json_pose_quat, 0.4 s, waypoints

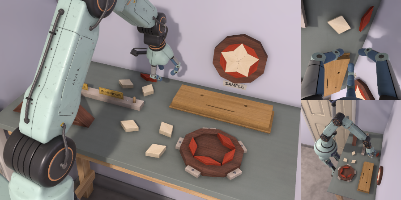R 561 106 974, 39 6 -92, 92 -1 39, 43, tips 0 -29 147, 26 15 146, -25 15 146. Base. Camera -283 -524 1621, 62 51 -59, 64 -77 1
{"arm": {"position": [0.561, 0.106, 0.974], "rotation": [0.119, 0.691, 0.695, 0.160], "gripper": 0.043, "thumb": [0.000, -0.029, 0.147], "index": [0.026, 0.015, 0.146], "middle": [-0.025, 0.015, 0.146]}, "base": [0.000, 0.000, 0.000]}

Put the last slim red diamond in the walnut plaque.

{"arm": {"position": [0.588, 0.197, 0.951], "rotation": [0.064, 0.674, 0.731, 0.084], "thumb": [0.000, -0.030, 0.146]}}
